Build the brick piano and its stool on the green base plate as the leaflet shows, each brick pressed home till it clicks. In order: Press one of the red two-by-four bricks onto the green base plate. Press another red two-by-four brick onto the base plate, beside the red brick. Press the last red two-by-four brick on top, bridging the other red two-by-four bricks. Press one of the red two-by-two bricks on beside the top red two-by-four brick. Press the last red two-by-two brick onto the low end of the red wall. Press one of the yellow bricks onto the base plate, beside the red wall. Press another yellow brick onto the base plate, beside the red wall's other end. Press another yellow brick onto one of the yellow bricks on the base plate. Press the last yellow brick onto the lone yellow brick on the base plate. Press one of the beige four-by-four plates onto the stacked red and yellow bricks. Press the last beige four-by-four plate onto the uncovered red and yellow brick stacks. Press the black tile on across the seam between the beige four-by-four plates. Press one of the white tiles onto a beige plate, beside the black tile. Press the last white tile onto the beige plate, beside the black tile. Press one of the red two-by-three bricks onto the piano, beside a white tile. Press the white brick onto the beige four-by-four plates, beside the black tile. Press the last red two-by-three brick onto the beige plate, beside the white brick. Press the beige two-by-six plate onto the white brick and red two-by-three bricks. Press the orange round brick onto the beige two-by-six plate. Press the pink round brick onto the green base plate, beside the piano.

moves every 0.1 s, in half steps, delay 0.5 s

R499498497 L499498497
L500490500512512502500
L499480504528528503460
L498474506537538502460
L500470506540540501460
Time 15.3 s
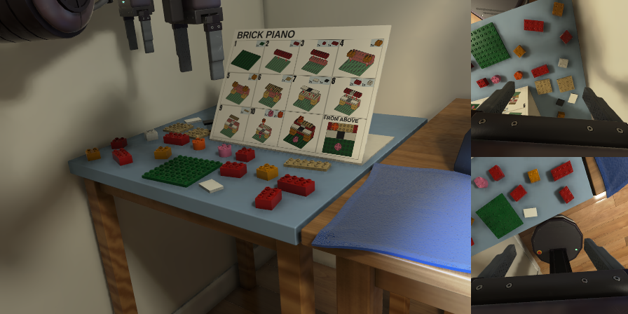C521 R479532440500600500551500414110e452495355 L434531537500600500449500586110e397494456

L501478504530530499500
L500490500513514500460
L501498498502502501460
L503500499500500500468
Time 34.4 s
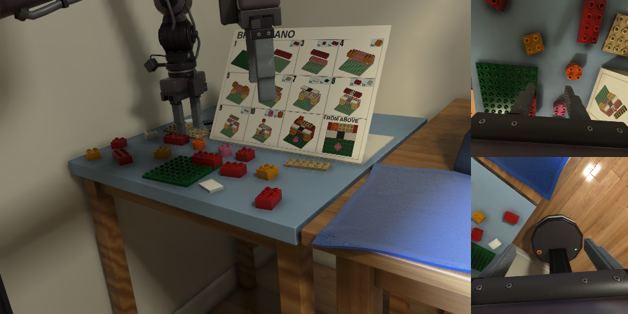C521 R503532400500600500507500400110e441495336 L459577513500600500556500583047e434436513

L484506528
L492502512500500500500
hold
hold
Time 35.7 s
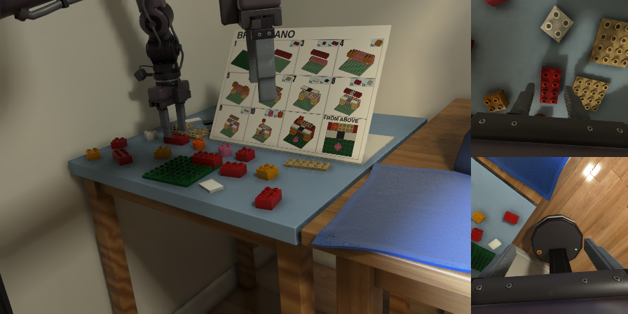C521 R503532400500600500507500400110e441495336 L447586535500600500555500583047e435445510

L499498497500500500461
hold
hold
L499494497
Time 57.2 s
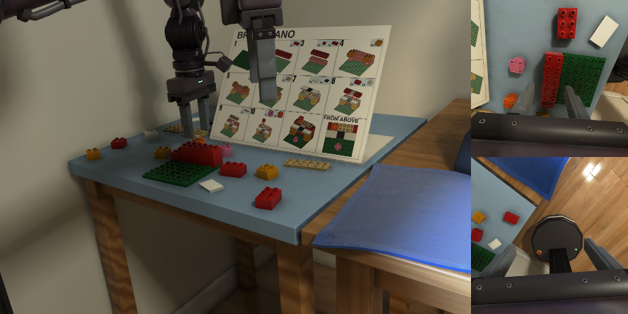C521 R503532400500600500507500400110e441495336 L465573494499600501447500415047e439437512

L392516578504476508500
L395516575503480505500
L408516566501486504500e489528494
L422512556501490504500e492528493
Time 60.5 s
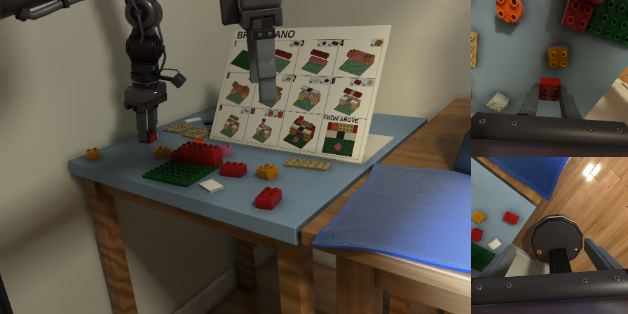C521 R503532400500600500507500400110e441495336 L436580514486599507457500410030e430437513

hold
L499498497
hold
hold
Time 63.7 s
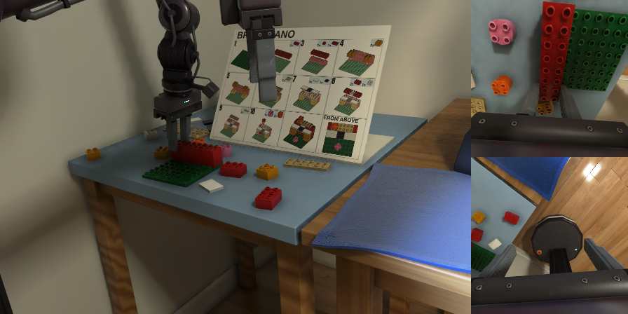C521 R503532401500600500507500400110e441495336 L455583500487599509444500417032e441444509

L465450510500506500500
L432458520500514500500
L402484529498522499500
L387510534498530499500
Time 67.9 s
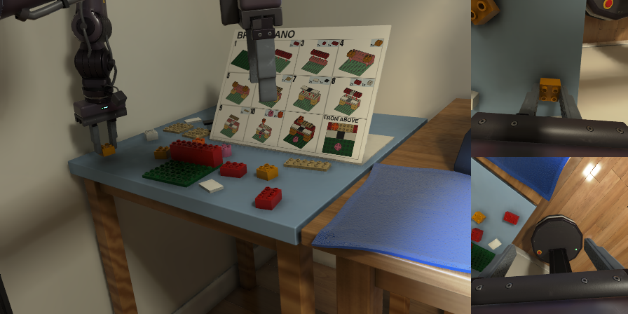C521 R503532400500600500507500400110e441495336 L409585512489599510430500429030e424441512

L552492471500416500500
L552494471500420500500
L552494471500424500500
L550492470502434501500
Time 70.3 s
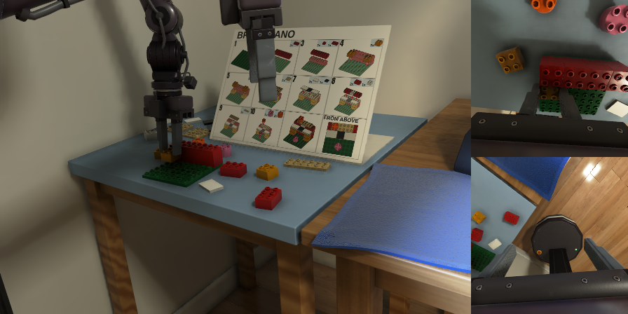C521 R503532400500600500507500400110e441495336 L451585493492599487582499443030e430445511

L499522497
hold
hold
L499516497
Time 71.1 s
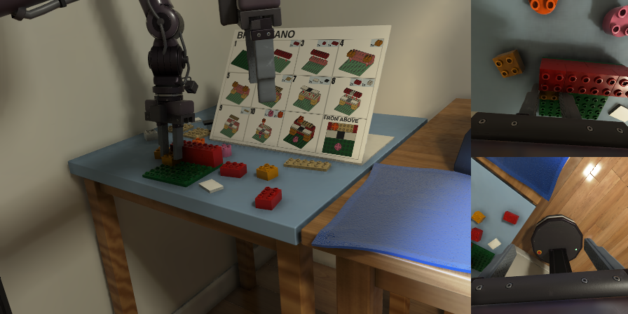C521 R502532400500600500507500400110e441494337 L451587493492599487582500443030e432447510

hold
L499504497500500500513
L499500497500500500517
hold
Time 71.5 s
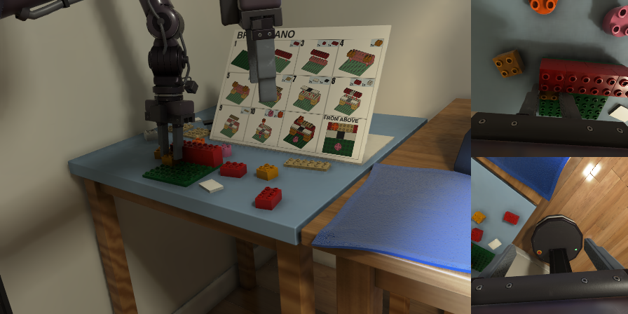C521 R503532400500600500507500400110e441494337 L451587493492599487582500443030e432447510

hold
hold
L497494497
L499478497
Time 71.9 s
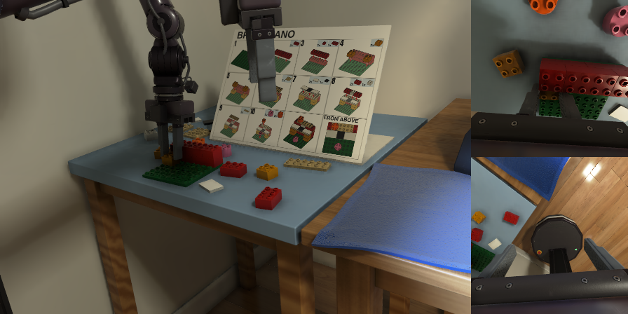C521 R503532400500600500507500400110e441494336 L451587493492599487582500443031e432447510

L498458499
L500432500
L497414501500498500500
L489424515503492499500
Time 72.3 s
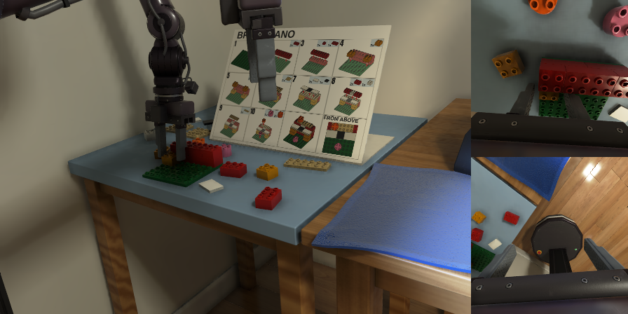C521 R503532400500600500507500400110e441494336 L451587493492599487582500443047e432447510

L478450535508484496500
L472500554513468494500
L468546563515454492500
L472562554515460494500
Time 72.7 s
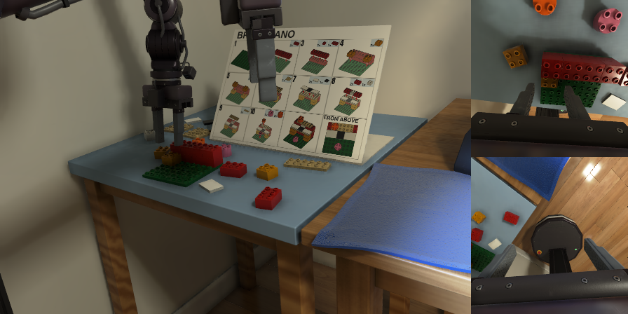C521 R503532400500600500507500400110e441494336 L451576493492599487583500444047e429440512

L479558537512474496500
L490544518507486498500
L495528503
L499514497
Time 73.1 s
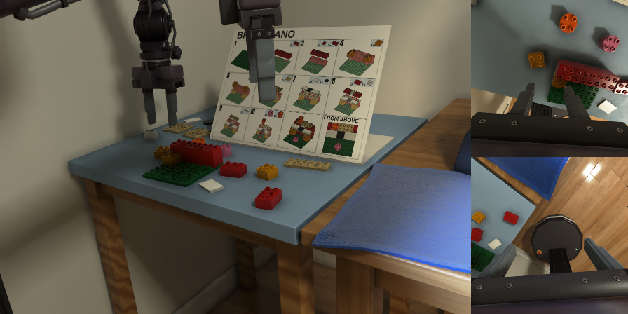C521 R502532400500600500507500400110e441494336 L446570502497600493591500460047e423429515

hold
hold
hold
L498512499
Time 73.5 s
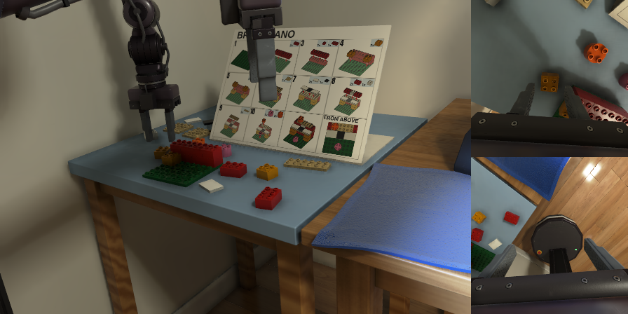C521 R503532401500600500507500400110e441494336 L443582510500600500597500476047e425438513

L499524497501498498500
L499528496
L498522499500500500460
L498512499500500500460
L499502497500500500460
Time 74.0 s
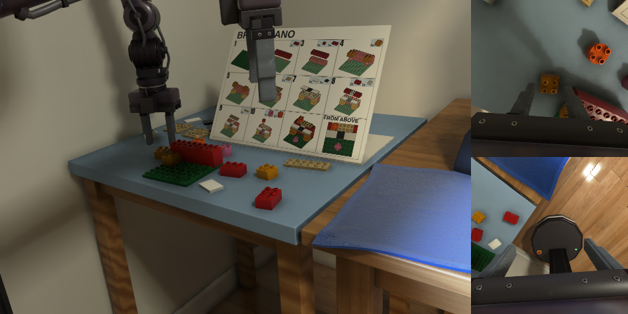C521 R503532400500600500507500400110e441494336 L443583510500600500597500476047e426440513

L499498497500500500460
L499498497500500500469
L498498499
L498494499
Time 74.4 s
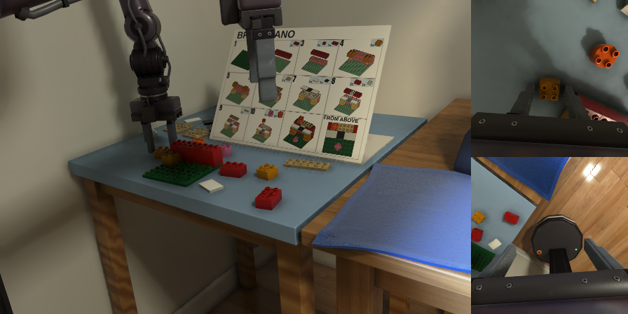C521 R503532400500600500507500400110e441494336 L443589510500600500597500477047e427445511

L498478499
L501456498
L506430489500502500500
L515418475500506500500
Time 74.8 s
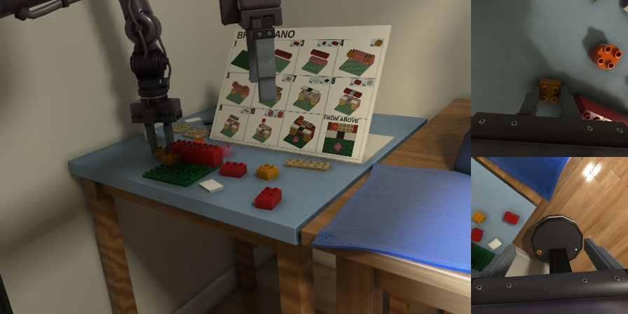C521 R503532400500600500507500400110e441494336 L443590509500600500597500477030e427446511

L538434449500516500500
L561458423500524500500
L572474410500532500500
L573484408500534500500
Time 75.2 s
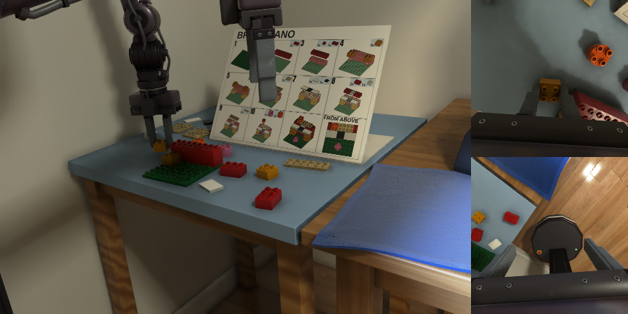C521 R503532400500600500507500400110e441494336 L443583509500600500597500477030e426441512

L572494410500530500500
L566506416500524500500e549548485
L541532446500516500500
L516552476
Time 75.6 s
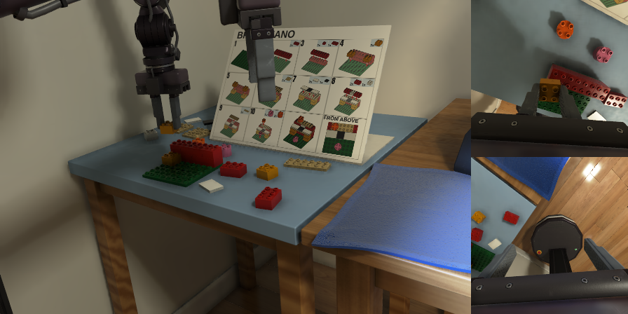C521 R502532400500600500507500400110e441494336 L453570497500600500593500464030e424432514

L501550492500502500500
L499536497
L496518499
hold
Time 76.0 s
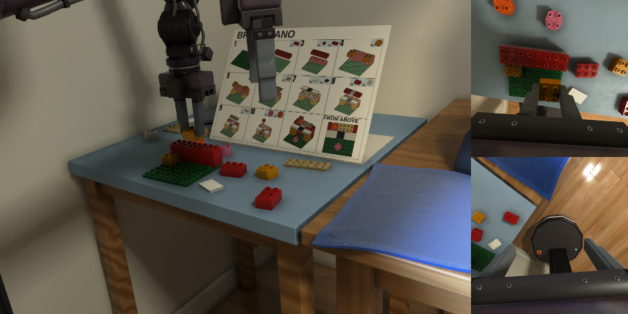C521 R503532400500600500507500400110e441495336 L468571479500600500583500445030e432441512

hold
hold
L501504503
L504512506500502500500
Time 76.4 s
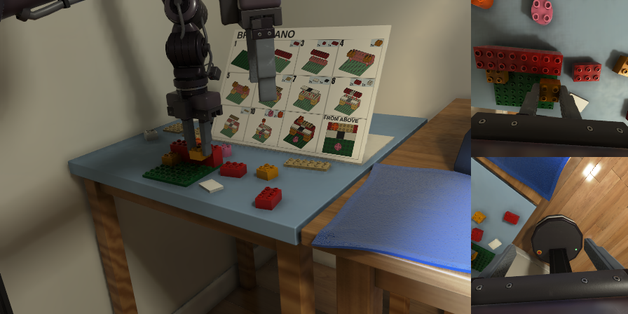C521 R503532401500600500507500400110e441495336 L469581478500600500582500443030e437449508

L503518505
L503518505
L503516503
L502514501
L499510502
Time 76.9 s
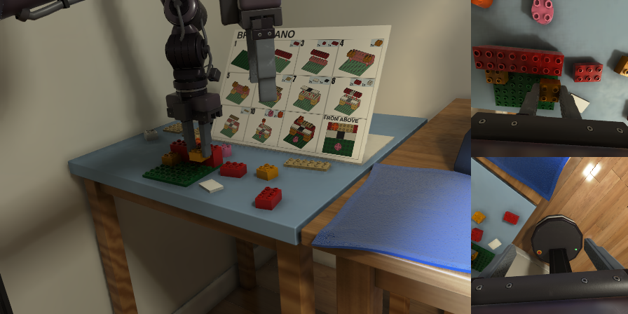C521 R503532400500600500507500400110e441495336 L469581478500600500582500443030e437450508

L498508499
L496512499
L496516499
L498516499
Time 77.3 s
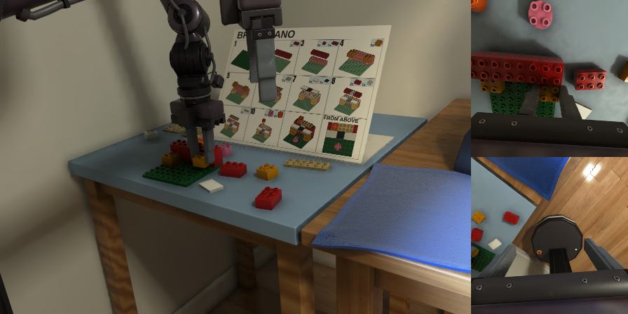C521 R503532400500600500507500400110e441495336 L470585479500600500582500443030e438452506

L498516499
L498516499
hold
L498510499
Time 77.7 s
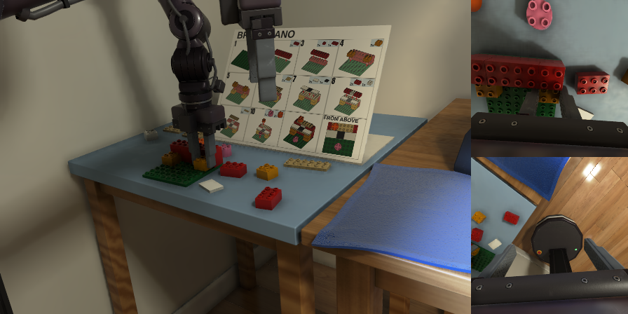C521 R503532400500600500507500400110e441495336 L470588480500600500582500443030e439454505

L498504499
L498502499
hold
hold
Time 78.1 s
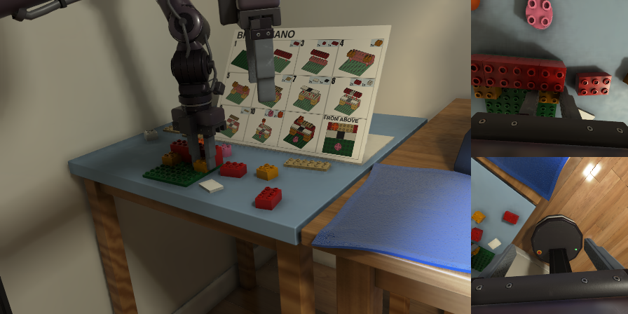C521 R502532400500600500507500400110e441494336 L470589480500600500582500443030e439455505

L498500499
L498498499500500500513
hold
hold
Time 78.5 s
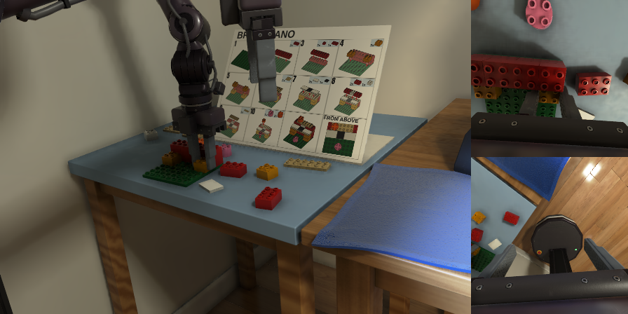C521 R503532401500600500507500400110e441495337 L470589480500600500582500443030e439455505

L499498497
L499498497500500500504
hold
L499494497
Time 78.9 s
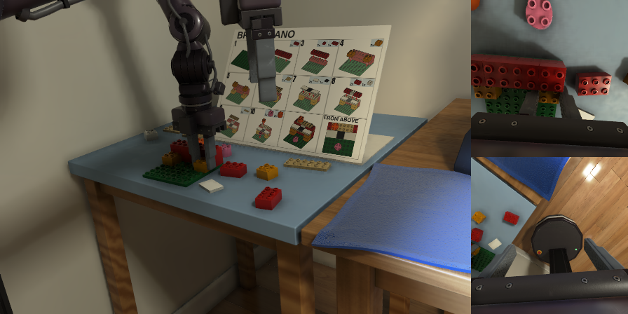C521 R503532400500600500507500400110e441495336 L470589480500600500582500443030e439455505

L499472497
L498446499
L498414499
L506398496
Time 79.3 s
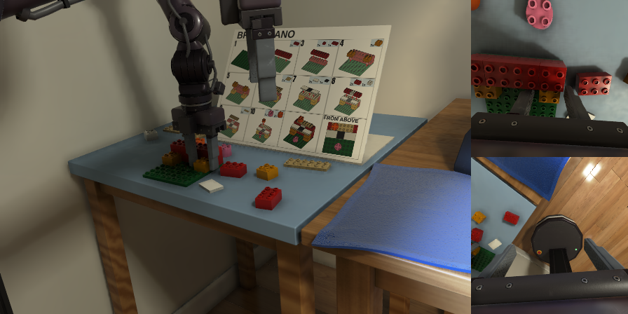C521 R503532400500600500507500400110e441495336 L470589480500600500582500443047e439455505

L540432482500506500500
L577484465500512500500
L599528455500518500500e576556460
L605550457500522500500
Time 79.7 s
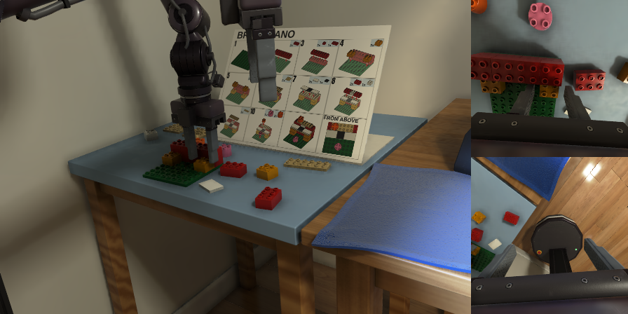C521 R503532400500600500507500400110e441495336 L470583480500600500582500443047e437451507

L593552461500520500500
L575544466502514501500
L551530473501508498500
L531518483501504498500
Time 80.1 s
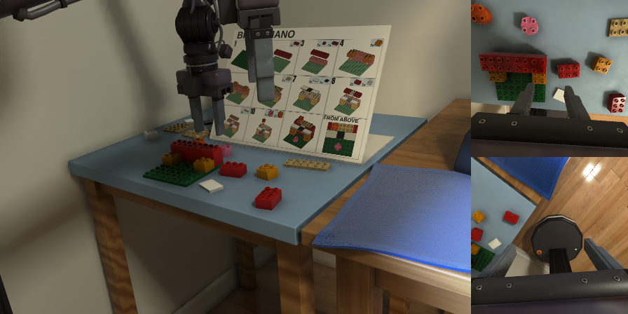C521 R502532400500600500507500400110e441495336 L479569476500600500579500439047e438446509

L515508494
hold
hold
L499498497
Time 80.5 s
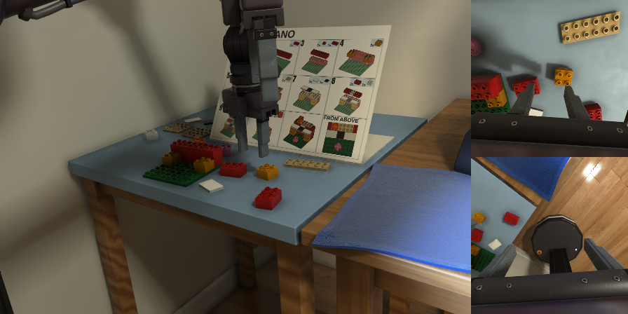C521 R503532400500600500507500400110e441494336 L500581468499600500570500429047e455458497

L499500497
L497512497
L496524499
L496528499
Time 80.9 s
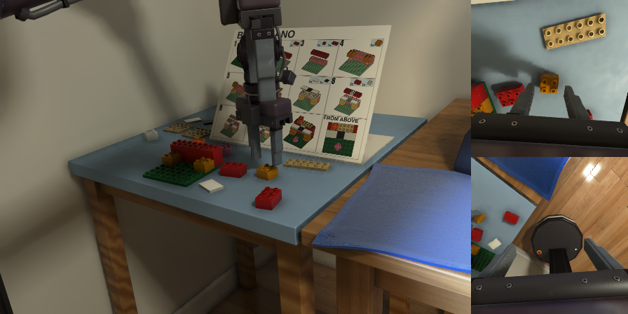C521 R502532400500600500507500400110e441494336 L504583466500600500569500427047e458461493

L498522499500500500460
L498512499500498500460
L499502497501500498460
L499498497501500498500
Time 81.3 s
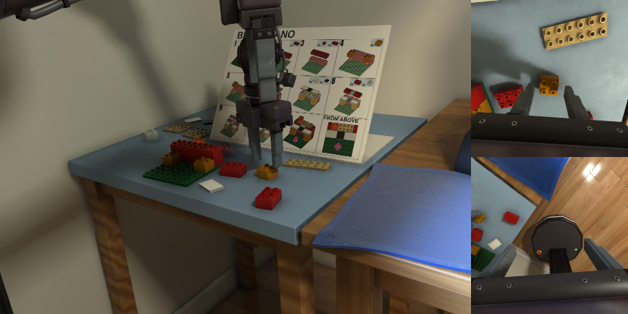C521 R503532400500600500507500400110e441494336 L504585466500600500569500427047e458461493

hold
L498498499500500500463
hold
hold
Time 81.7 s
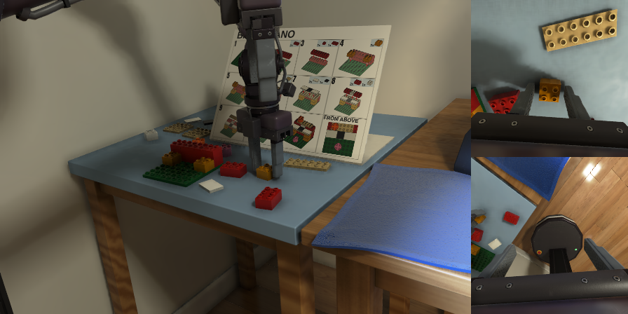C521 R503532400500600500507500400110e441494336 L504590466500600500569500428047e459464490

L499494497
L494476498500498500500
L487454502500496500500
L457442515500492500500
L424440525500488500500
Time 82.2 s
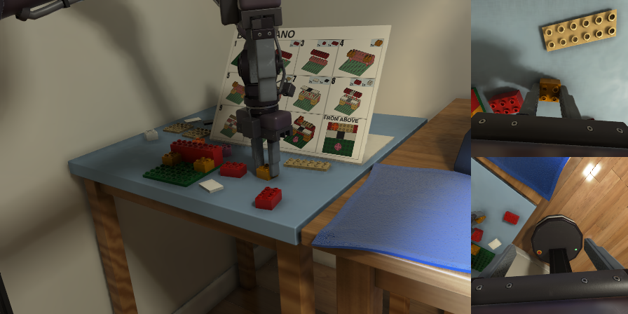C521 R503532400500600500507500400110e441494336 L504590466500600500569500428030e459464490

L400456534500482500500
L391472537500480500500
L396486533500484500500
L417494527500488500500
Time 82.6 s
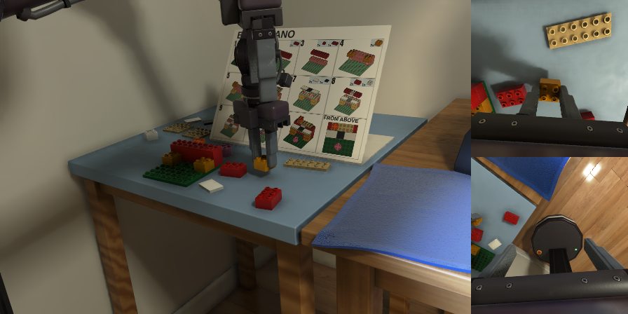C521 R503532400500600500507500400110e441494336 L502583467500600500571500429030e457461494

L443504519
L465510511499496502500
L482506504
hold
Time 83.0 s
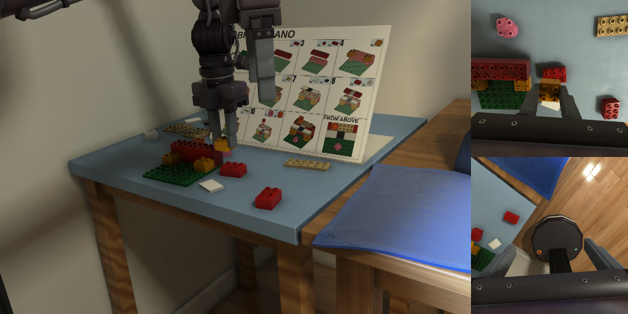C521 R502532401500600500507500400110e441495336 L481575475500600500579500439030e442451506

hold
hold
hold
L500506500
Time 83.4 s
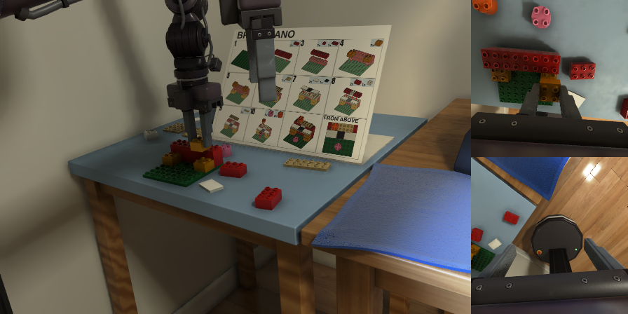C521 R503532400500600500507500400110e441494336 L470576479500600500582500443030e435446510

L501514503
L501518503
L501518503
L500516500
L500512500
L500510500
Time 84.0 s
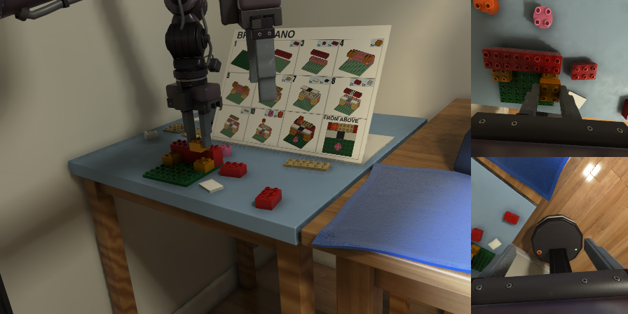C521 R503532400500600500507500400110e441494336 L470576479500600500582500443030e435447510

L499508497
L499512497
L498516499e515510492
L498520499e515512492
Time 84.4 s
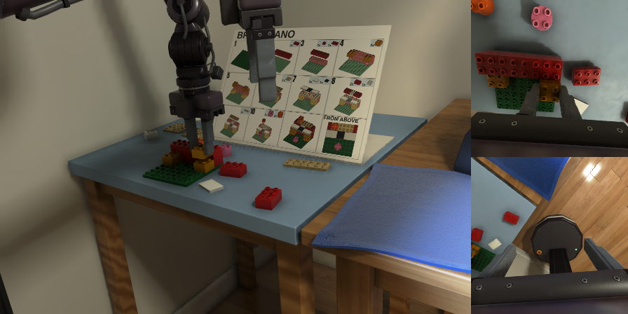C521 R503532400500600500507500400110e441494336 L470581480499600500582500443030e436449508

L498522499e509516491
hold
hold
L498516499
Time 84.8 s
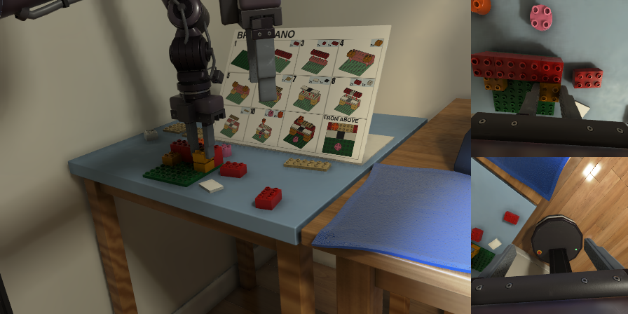C521 R503532400500600500507500400110e441494336 L470583480500600500582500443030e437451507

L498510499
L498508499
hold
hold
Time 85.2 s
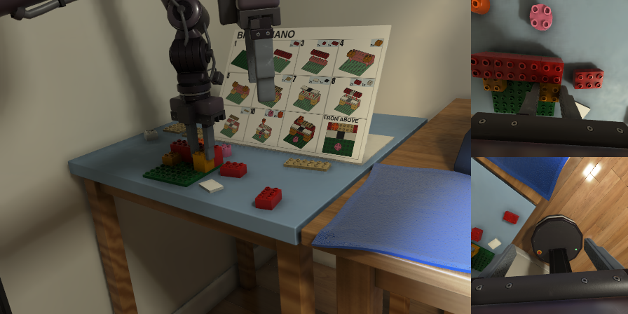C521 R502532400500600500507500400110e441494337 L470583480500600500582500443030e438451507

L498504499500502500513
L498500499500502500517
hold
L499500497500500500500
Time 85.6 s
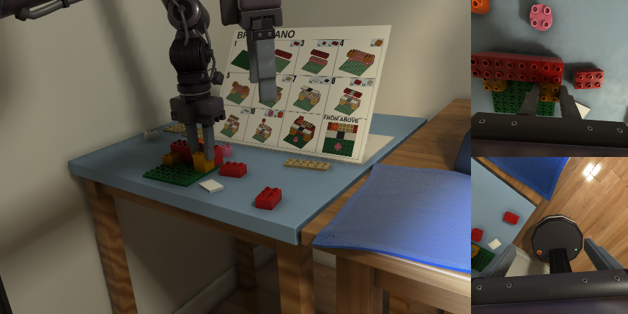C521 R503532400500600500507500400110e441494337 L470583480500600500582500443030e438451507

hold
L497492497
L499472497
L499450504
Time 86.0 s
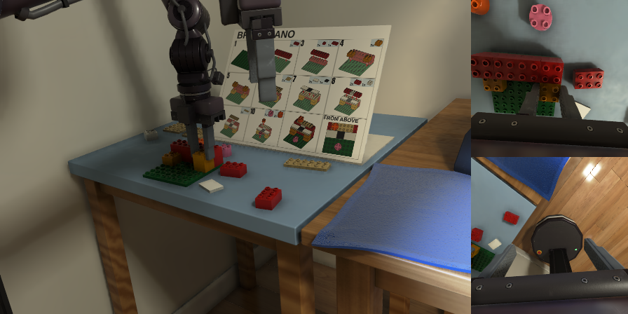C521 R503532400500600500507500400110e441494336 L470583480500600500582500442030e438451507

L496436537503502499500
L492434573503506499500
L491446602503510499500
L490462619503514497500
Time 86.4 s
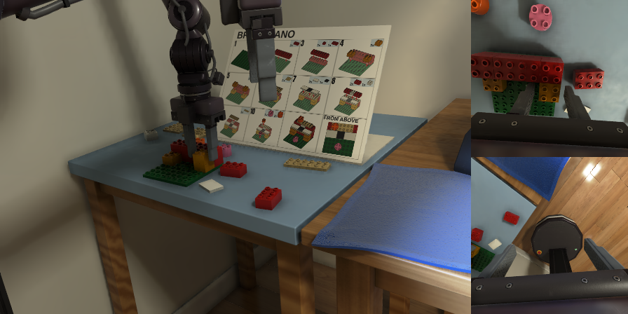C521 R503532400500600500507500400110e441494336 L470583480499600500582500442047e438451507

L489472627504516495500
L489474629506518496500
L489472627506520496500
L489470627506520494500
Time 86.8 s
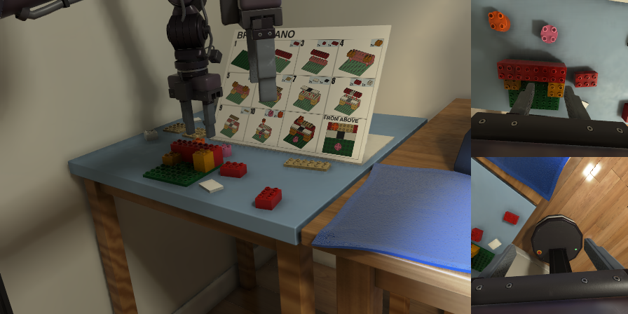C521 R503532400500600500507500400110e441494336 L470571488500600501580500441047e432440512

L489472627506520494500
L490472625504520493500
L490472625504518493500
L491472623504514495500
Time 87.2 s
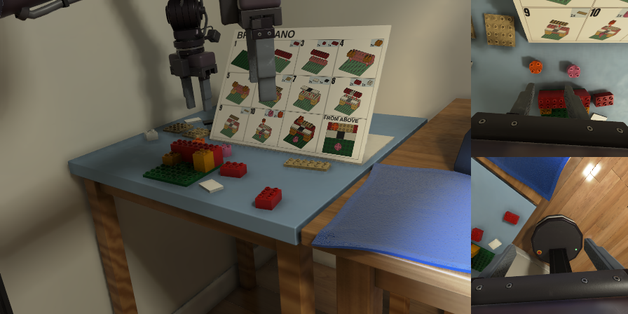C521 R503532401500600500507500400110e441494336 L468563519504600504571500430047e424429515

L491476609503510497500
L493478590503508497500
L493484565
L492488542503502499500
